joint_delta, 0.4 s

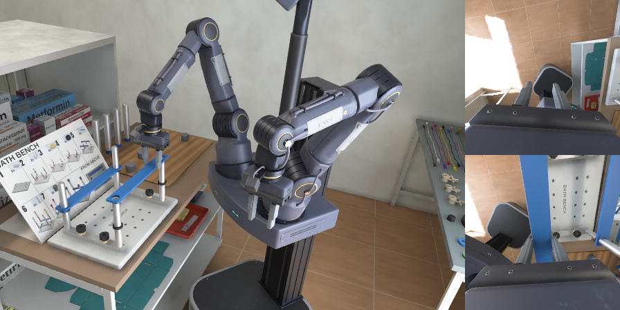R joints -16 16 -6 116 -23 53 -15, 379 -184 956, 0 0 -100, 63 -77 0, 37. L joints -15 -12 -21 113 -25 77 25, 296 339 1063, 0 0 -100, 43 -90 0, 42. Torso joints 502. Base. Camera 765 898 1618, -48 -74 -47, -86 51 8

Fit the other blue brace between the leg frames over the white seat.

R505508498506497483500463 B500500500
